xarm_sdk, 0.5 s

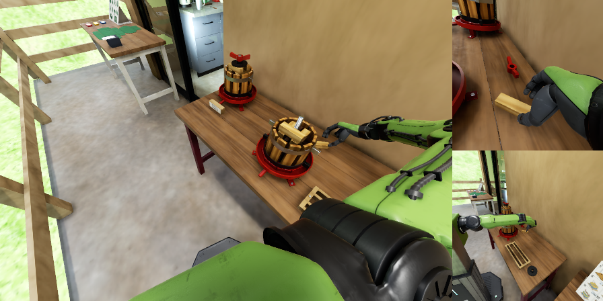R 370 -672 55, 15 32 -93, 91 -42 0, 43, tips 14 18 124, 24 76 126, 6 75 125, -10 40 66. Base. Head -23 53. Camera 118 -30 603, 56 -24 -80, -39 -92 0
arm.set_servo_cartesian([370.4, -672.1, 55.2, -179.8, -20.9, 65.0])
arm.set_gripper_position(381)
arm.move_thumb(14.4, 17.6, 124.3)
arm.move_index(23.7, 75.8, 125.7)
arm.move_middle(6.3, 75.5, 125.1)
arm.move_ring(-9.8, 40.2, 65.7)
base.move(0.0, 0.0, 0.0)
head.move(-22.9, 52.7)

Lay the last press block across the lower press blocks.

arm.set_servo_cartesian([369.4, -671.8, 22.7, -182.5, -17.0, 61.6])
arm.set_gripper_position(383)
arm.move_thumb(14.5, 17.4, 124.3)
arm.move_index(23.7, 75.9, 125.7)
arm.move_ring(-9.8, 40.2, 65.1)
